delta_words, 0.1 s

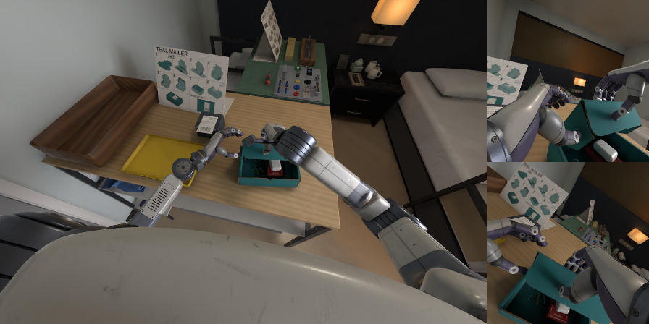R 76 470 372, -15 97 17, 2 -17 99, 34, tips 15 23 124, 21 72 125, 4 72 125, -12 71 121, -28 70 109. L -15 495 399, 90 39 20, -4 52 -85, 63, tips 15 -8 124, 21 -86 125, 4 -86 125, -13 -86 122, -28 -89 109. Base. Head 11 57. Camera 1542, 0 84 54, 100 0 0

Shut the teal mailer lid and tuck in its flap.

R down 1 tipaway 0 close 14t500506499i500498500m500498500r500499500l500500500 L left 19 away 9 ccw 3 tipleft 6 close 1t500499500i500501500m500501500r500501500l500500500 B500500500
